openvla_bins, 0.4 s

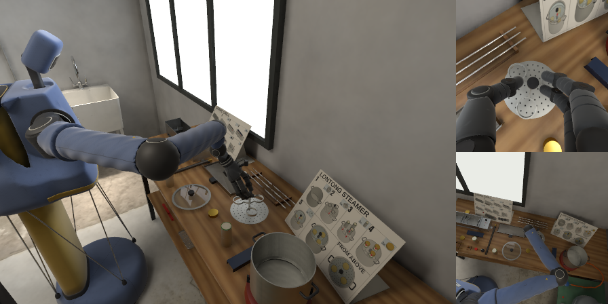R 101 190 1234, 56 77 31, -22 50 -84, 33, tips 0 -28 176, 15 27 178, -15 27 178. Base. Camera 916, -1 -86 -51

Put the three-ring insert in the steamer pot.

129 131 129 128 128 128 41 128 131 128 128 124 128 128 124 128 128 128 128
